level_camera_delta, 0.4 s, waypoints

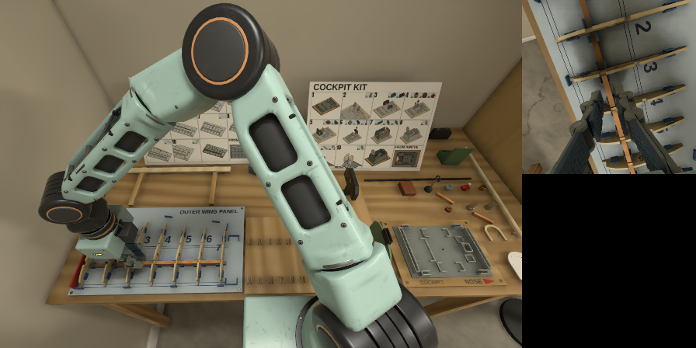R -316 616 218, 0 100 0, -1 0 100, 18. Base. Head -1 52. Camera 1536, 0 78 62, 100 0 0

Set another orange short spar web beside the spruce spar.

R541422509499504499500 B500500500
